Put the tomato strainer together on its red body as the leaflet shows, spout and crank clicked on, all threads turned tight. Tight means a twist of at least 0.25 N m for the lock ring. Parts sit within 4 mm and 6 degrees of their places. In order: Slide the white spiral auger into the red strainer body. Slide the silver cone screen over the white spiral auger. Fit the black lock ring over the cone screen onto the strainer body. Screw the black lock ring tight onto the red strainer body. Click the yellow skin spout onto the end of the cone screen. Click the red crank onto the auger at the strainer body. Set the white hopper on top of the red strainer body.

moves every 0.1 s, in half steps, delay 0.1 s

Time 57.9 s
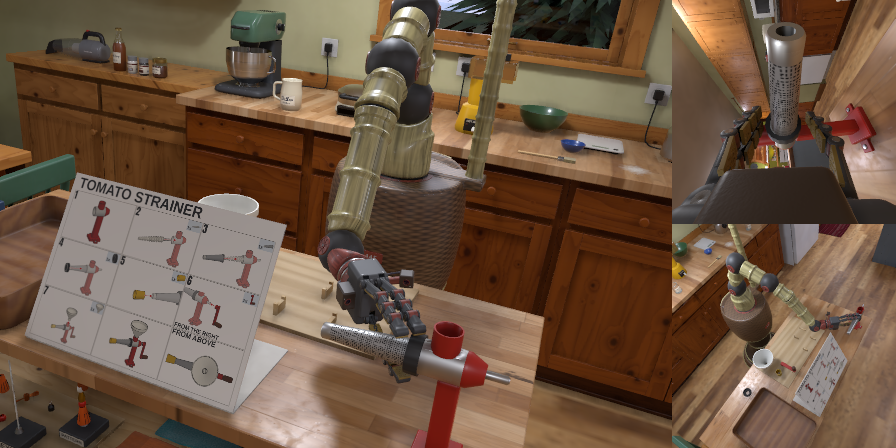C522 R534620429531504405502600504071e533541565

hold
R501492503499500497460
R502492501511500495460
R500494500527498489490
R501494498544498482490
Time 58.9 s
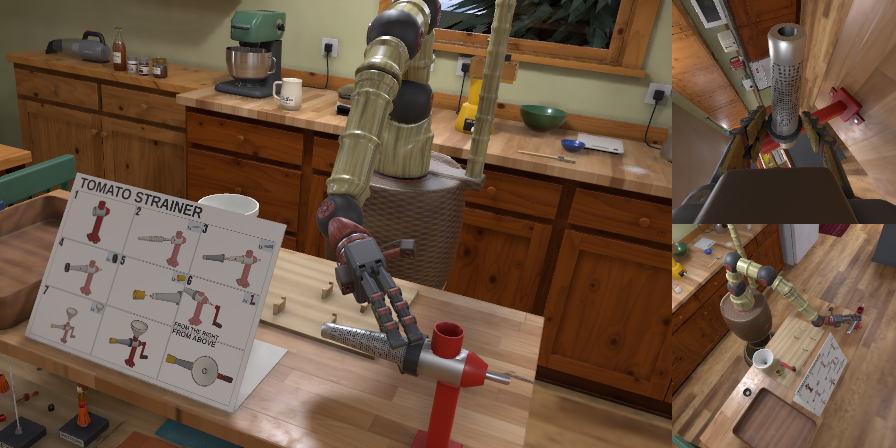C522 R534619429535537414519587545058e532523564

R503496495557502476500
R505496496556500478500
R505496496556500475500
R505496496556500475500
R503496495558502474500
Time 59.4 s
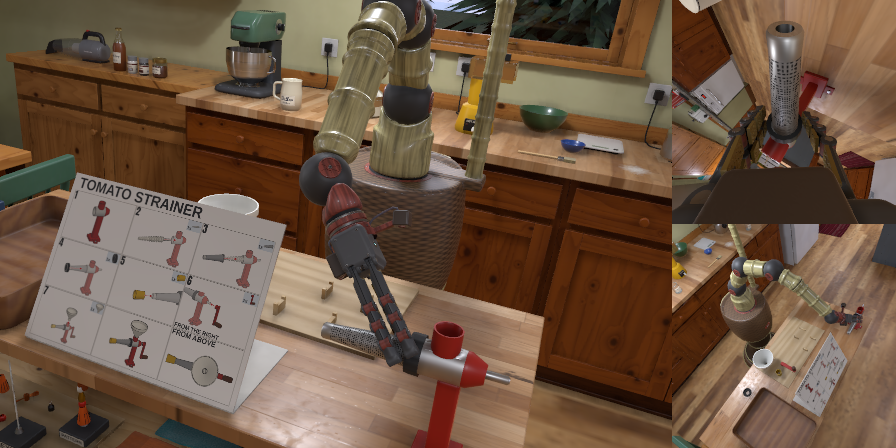C522 R534619428545565439533551579058e527512552

R503498495558502474500
R503498495555502477500
R503498495548502479500
R504498498540502484512
R504498498530502489500
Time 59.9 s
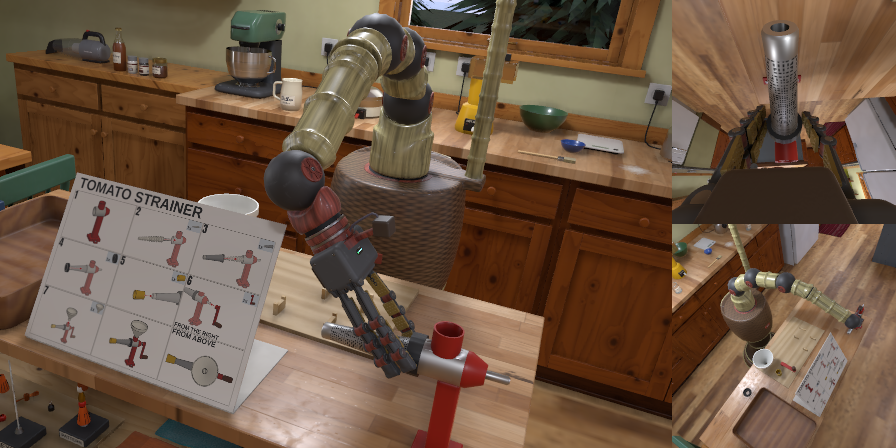C522 R534619427562576481538493592058e521529536

R503498499517502492500
Re496576485
R504498501501502498500
R503496502
hold
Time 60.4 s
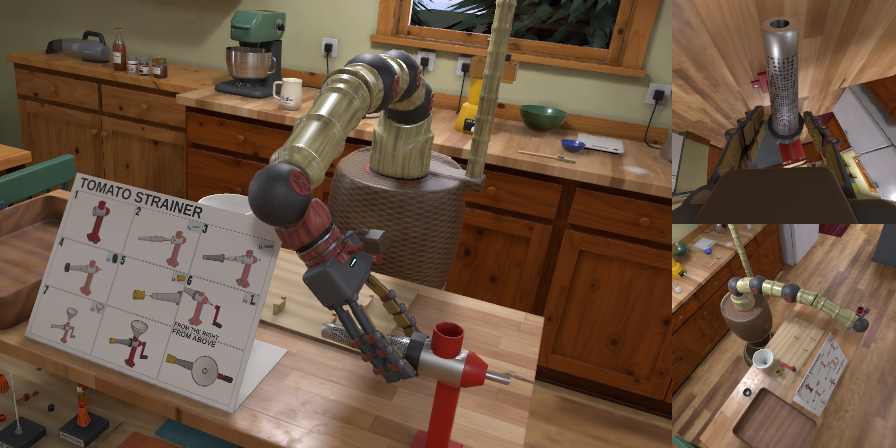C522 R534619426567574492537476590067e520543531

hold
hold
hold
hold
R501496506491500503500
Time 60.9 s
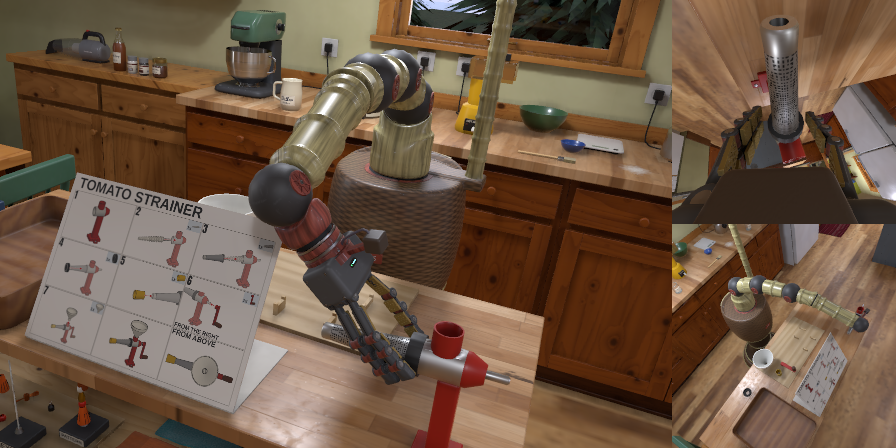C522 R534619427567574492538476589070e519543531

R501496506478500507500
R500492507465500512500
R500494507456500518500
R501494506451500522500e520414542
R501496506445500523500
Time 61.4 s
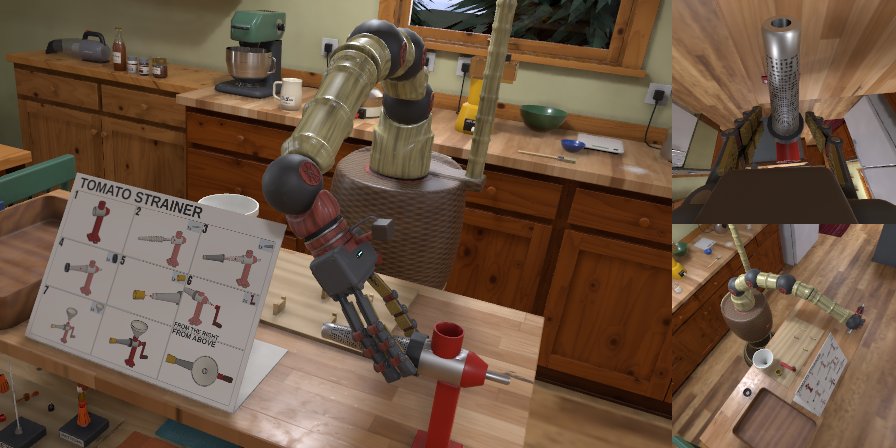C522 R534619427562575479538494592070e522526538

R499496504437502525500
R498502506437502525500e521464548
R498498506439502526500
R498498506442500526500
R498498506443500524500
